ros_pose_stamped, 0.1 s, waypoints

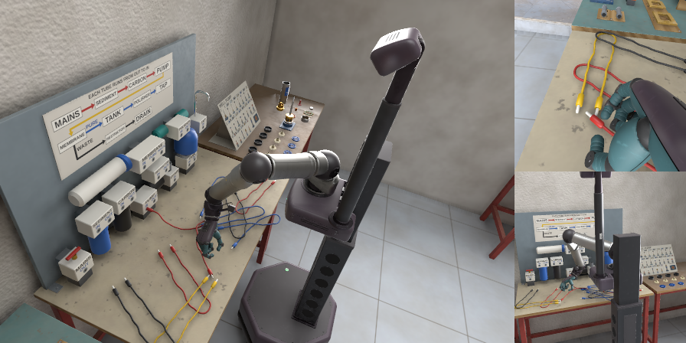R 346 313 70, -49 12 -87, 23 97 0, 12, tips 17 28 106, 17 66 108, 6 43 74, -10 40 66, -21 39 59. Base. Camera 40 1081 1161, 20 -76 -62, -92 -36 14
pose: {position: {x: 0.3457, y: 0.3127, z: 0.0704}, orientation: {x: -0.114, y: -0.959, z: -0.031, w: 0.257}}
gripper: {position: 0.0118}
thumb: {thumb_x: 0.0170, thumb_y: 0.0278, thumb_z: 0.1063}
index: {index_x: 0.0174, index_y: 0.0658, index_z: 0.1075}
middle: {middle_x: 0.0062, middle_y: 0.0433, middle_z: 0.0745}
ring: {ring_x: -0.0100, ring_y: 0.0402, ring_z: 0.0663}
little: {little_x: -0.0211, little_y: 0.0394, little_z: 0.0593}
base: {forward: 0.0000, left: 0.0000, turn_left: 0.000}

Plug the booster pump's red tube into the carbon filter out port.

pose: {position: {x: 0.3483, y: 0.3241, z: 0.0552}, orientation: {x: -0.312, y: -0.915, z: -0.083, w: 0.244}}
gripper: {position: 0.0122}
thumb: {thumb_x: 0.0170, thumb_y: 0.0270, thumb_z: 0.1066}
index: {index_x: 0.0167, index_y: 0.0665, index_z: 0.1076}
middle: {middle_x: 0.0061, middle_y: 0.0433, middle_z: 0.0745}
ring: {ring_x: -0.0101, ring_y: 0.0403, ring_z: 0.0662}
little: {little_x: -0.0215, little_y: 0.0397, little_z: 0.0590}
base: {forward: -0.0001, left: -0.0009, turn_left: 0.000}
